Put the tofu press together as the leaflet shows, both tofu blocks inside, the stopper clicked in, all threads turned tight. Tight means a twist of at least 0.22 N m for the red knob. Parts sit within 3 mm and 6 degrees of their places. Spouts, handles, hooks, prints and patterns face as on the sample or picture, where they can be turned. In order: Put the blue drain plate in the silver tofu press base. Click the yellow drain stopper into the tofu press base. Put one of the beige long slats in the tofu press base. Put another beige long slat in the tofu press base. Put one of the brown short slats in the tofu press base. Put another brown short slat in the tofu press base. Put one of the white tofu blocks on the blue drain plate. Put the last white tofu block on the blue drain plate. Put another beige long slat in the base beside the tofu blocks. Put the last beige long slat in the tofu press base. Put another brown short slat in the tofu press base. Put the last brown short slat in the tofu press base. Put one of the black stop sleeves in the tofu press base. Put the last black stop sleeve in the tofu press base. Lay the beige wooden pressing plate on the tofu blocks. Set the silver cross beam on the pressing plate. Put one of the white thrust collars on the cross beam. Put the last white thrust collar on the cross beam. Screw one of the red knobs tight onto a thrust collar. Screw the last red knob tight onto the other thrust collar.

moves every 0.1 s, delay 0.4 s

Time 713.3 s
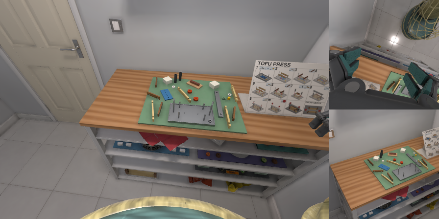C545 R633596317500600499400500507112e540464294

hold
B505500505
B518500517
B531501530
R498502507 B535501535
B529501528
B515500514
R501497491
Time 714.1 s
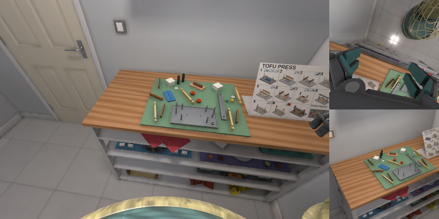C544 R633595318499600500400499507112e541464293

hold
R500499499
hold
hold
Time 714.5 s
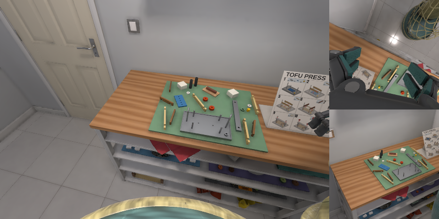C545 R633596317500600499400500506112e540464293

hold
R494501504500500500460
R487504513500499500460
R478506522500499500460
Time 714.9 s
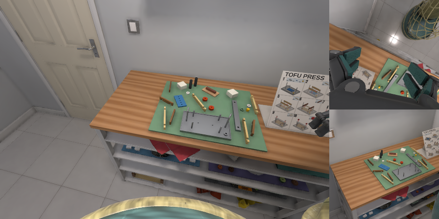C545 R633596317500600499400500506112e540464293

R470507528500499500475
R464509535500498500500e483503500
R459511541e492498494
R457512542501498500500e498496492
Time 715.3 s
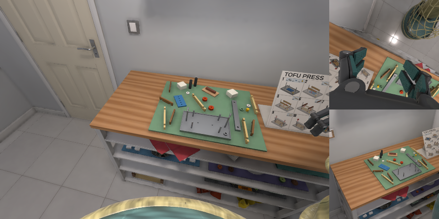C545 R629597321500600499400500506081e538465295

R457511542501497500500e500497495
R456511543501497501500e503498498
R456511544501497501500e499503504
R457512543501497501500e501504507
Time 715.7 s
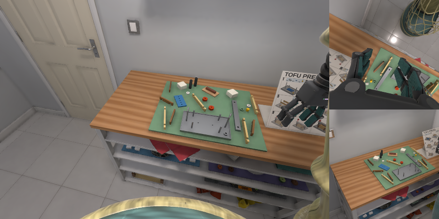C545 R614601337500600499400500504069e531467296

R457512542501497500500e502505509
R457511543501497500500e505505510
R457511543501496501500e507507512
R457511543501496501500e505509515
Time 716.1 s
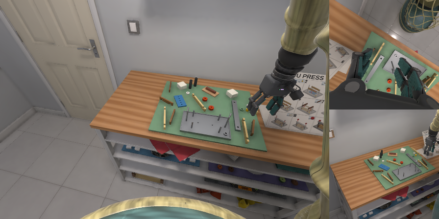C545 R595607356500600499400500499069e529467296

R457512543501497501500e507510517
R456512543501497501500e507512519
R457512543501497501500e506514521
R457511543501497500500e508516522
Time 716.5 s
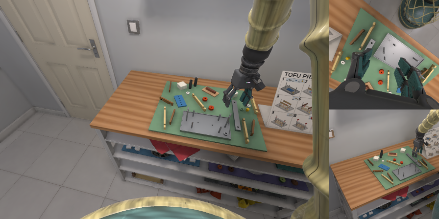C545 R577612375500600499400500494069e529470301

R457511543501497500500e502519523
R457512543501497501500e502521525
R457512543501497501500e499524526
R458515543501497500500e501527527
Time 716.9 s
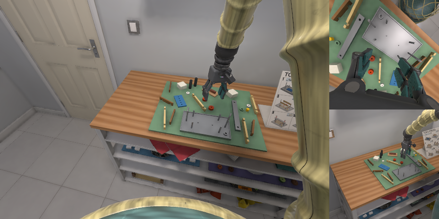C545 R558617394500600499401500489069e530476309

R460518541501498500500e499530528
R466522535501498501500e496531527
R473526528e503529525
R482528519501499500500e506525521
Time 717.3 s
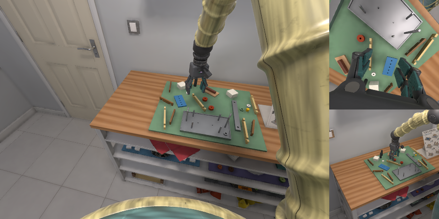C545 R540623413500600499401500485069e530485320

R491525511501499500500
R496519505
R498511502
R500505500
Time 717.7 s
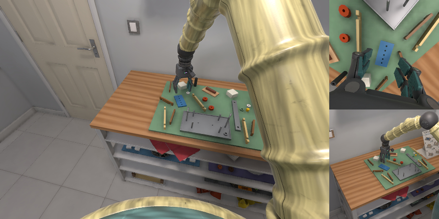C545 R527633427500600499402500483069e530499332

R501501500
hold
hold
hold
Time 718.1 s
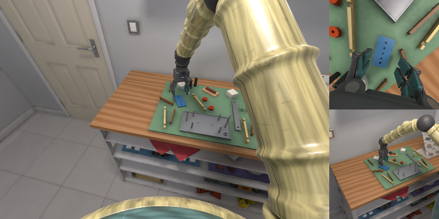C545 R525640429500600500402500482069e530505336

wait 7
R501506499
R502513498
R504521498
R504526498500499500500
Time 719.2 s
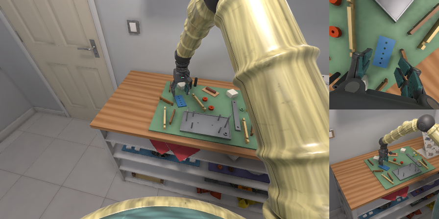C545 R525640429500600500402500482069e530505337

R502524498
R501519499
R500512500
R500507500
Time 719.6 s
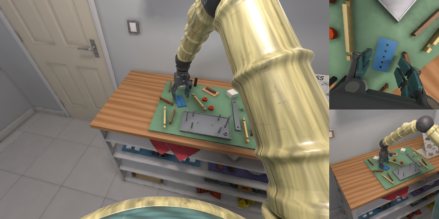C545 R526647428500600500402500482069e531508338

hold
hold
hold
hold
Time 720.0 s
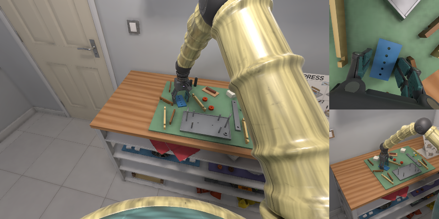C545 R526655428500600500402500481069e532513341

R500500500500500500460
R500500500500500500460
R500500500500500500460
R500500500500500500490
R500499500500500500490
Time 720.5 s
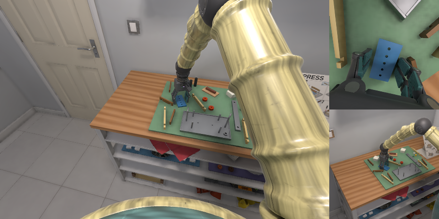C545 R527655428500600500402500481069e532513342

R500493500500500500490
R500485498
R503474493500498500500
R507466487500495500500
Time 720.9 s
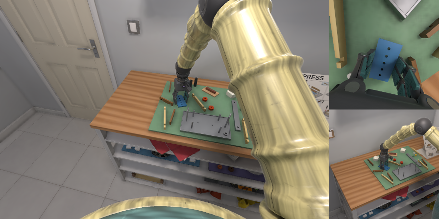C545 R527655428500600500402500481054e532513342

R516467473500487500500
R524473460499479500500
R528482452499472500500
R530490449499467500500
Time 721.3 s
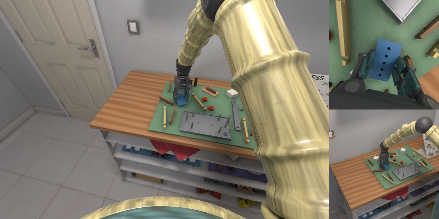C545 R527649427500600500402500480054e532509339

R530495448499464500500
R530497449499464499500
R528498453499467499500
R525500457499472500500
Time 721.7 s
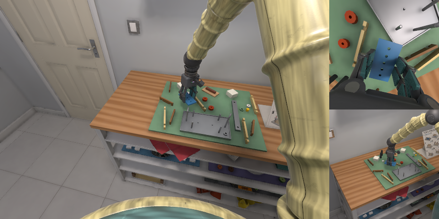C545 R536637412500600500412500452054e543492329

R520509466499478500500
R516519475499483500500
R509526485499488499500
R504526493500492499500
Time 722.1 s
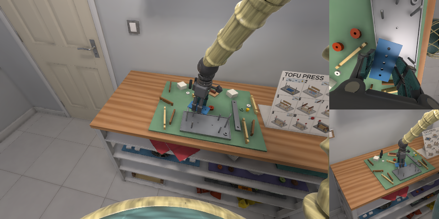C545 R548636390500600501448501415054e562481318

R501519498
R500511499
R500505500
hold
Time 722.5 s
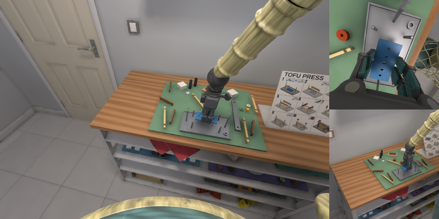C545 R554643378500600500473500404054e571482317

hold
R499499500
hold
hold
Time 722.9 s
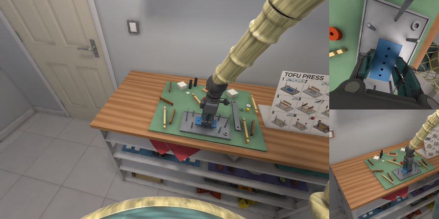C545 R555649377500600500476500403054e570485321

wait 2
R500501500
R501502501
R501505501
R500506500
R500506500
R500505500500499500500
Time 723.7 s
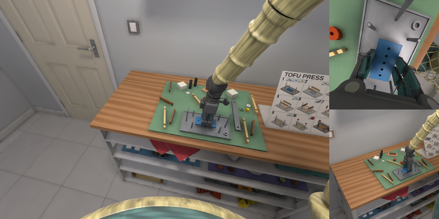C545 R555649377500600500476500403054e570485321

hold
hold
hold
R499500500500500500510
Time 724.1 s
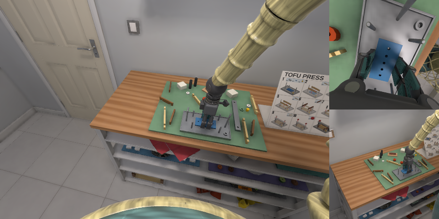C545 R555651377500600500476500403054e570487322

R499500500500500500507
hold
hold
R500495499
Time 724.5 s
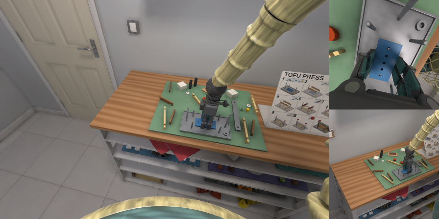C545 R555652378500600500476500403054e570488323

R500489499
R501478500
R502466501
R507456503500498500500e514477471
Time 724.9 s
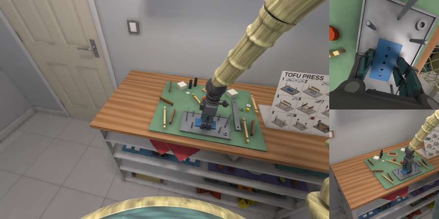C545 R555652378500600500476500403062e570488323

R515449506500493500500e524478467
R526453510499485500500e538485470
R539464515499476500500e552498478
R548481519499469500500
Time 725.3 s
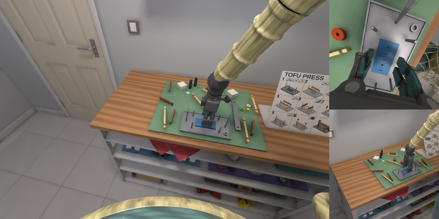C545 R556643378500600500477500403062e573482317

R551496520500465500500
R550505519500464500500
R547508518500464499500
R546509518500463499500
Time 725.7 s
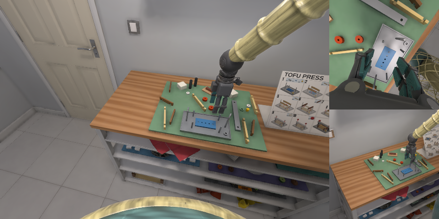C544 R567623382500600500498500400062e588476304

R546510519500463499500
R548512519500464499500
R549515519500465500500
R546520518501470500500
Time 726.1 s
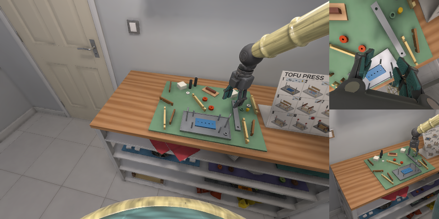C545 R588623390500600500550500413062e614487302

R539524515501478500500
R527526511501486499500
R515525507501492499500
R507521504
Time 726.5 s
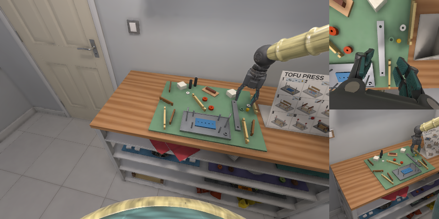C545 R609629398500600499588500452062e633503301

R502514501500499500500
R500507500
hold
hold
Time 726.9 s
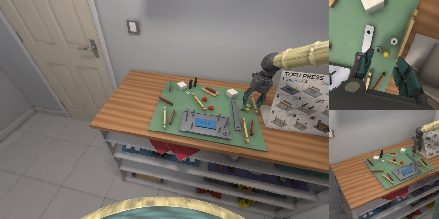C545 R622640402500600500597500475062e640515304

hold
R499500499
hold
hold
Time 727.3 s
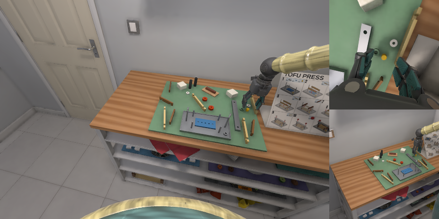C545 R623644403500600500597500476062e640517305

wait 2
R499499500
hold
R498499500
hold
R499499500
hold
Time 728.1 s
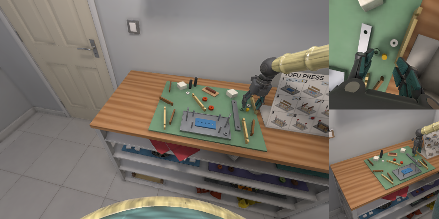C545 R623644403500600500597500476062e640517305

R500499500500500500476
hold
hold
hold
R499501500
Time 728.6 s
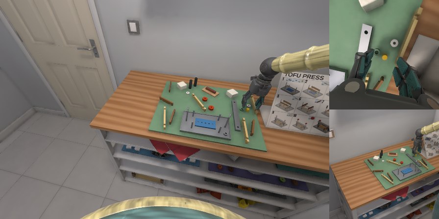C545 R623644403500600500597500476062e640517305

R499506501
R499511502
R499515502
R500515501
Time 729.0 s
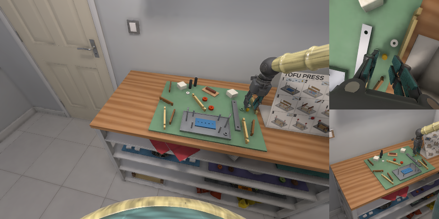C545 R623644403500600500597500476038e640517305

R500512500
R500507500
hold
R499500500
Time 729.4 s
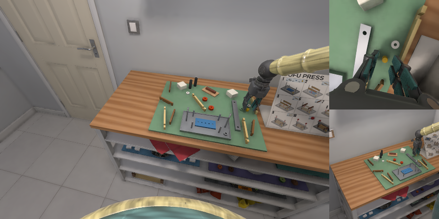C545 R623648404500600500597500476038e640519308

hold
hold
R499500499500500499463
hold
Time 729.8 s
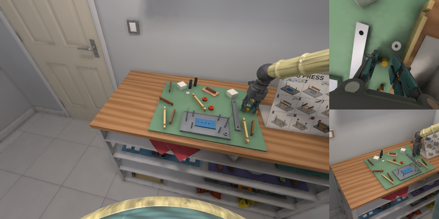C545 R623652404500600500597500476038e640521309

R499499500
hold
hold
hold
R499498500
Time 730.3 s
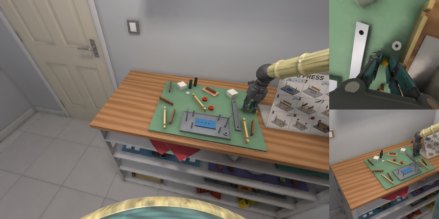C545 R623652403501600500597499476013e639521309

R499493499
R498486498
R491479491500502500500
R483474483500506500500
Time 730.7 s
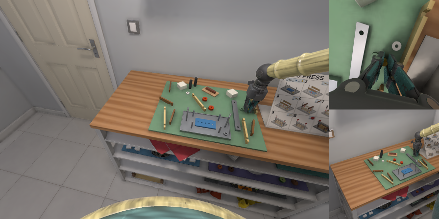C545 R623652404501600500597499475011e639521309

R473470474500514500500e494469481
R467469468500522500500e488463480
R465471467500529501500e479459482
R466473467499535501500e473458484
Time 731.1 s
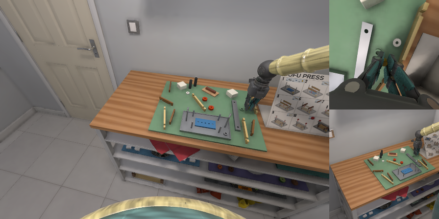C545 R620646401500600500596500473011e639517307

R468476469499537501500e469459486
R470477470499537501500e466460486
R470478471499536501500e463462486
R469480471499536500500e460464486
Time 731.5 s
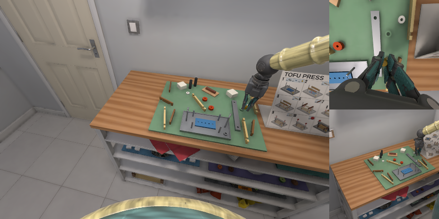C545 R607633388500600501581501441011e633501299

R468486469499536500500e456466488
R467495468499534501500e454471492
R470513472499530501500e457483505
R477530478499525500500e461495520
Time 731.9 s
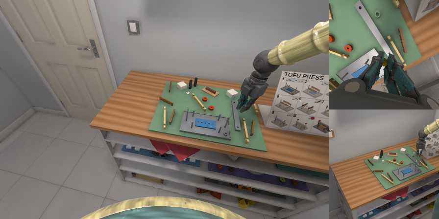C545 R593623376500600501538501407011e618483292

R485540487499518501500e471506529
R492541492500511501500e480513532
R496535496500505500500e489515528
R498527498
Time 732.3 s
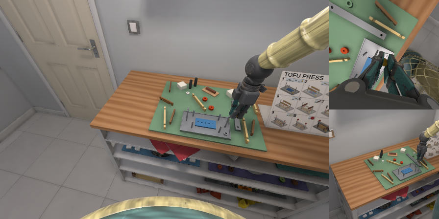C544 R580624363500600500490500400011e599471291

R499518499
R499510499
R499504500
R500501500
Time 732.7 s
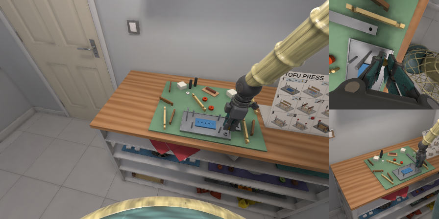C545 R577641360499600499476499403011e589476304

hold
hold
hold
R500501500
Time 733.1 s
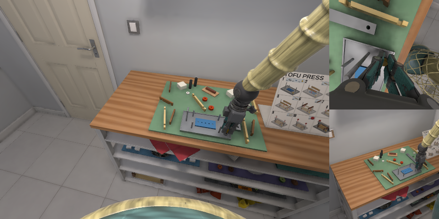C545 R576645360499600499476499403011e588479308

R500503500
R500504500
R500503500
R500504500
R500505500
R500505500
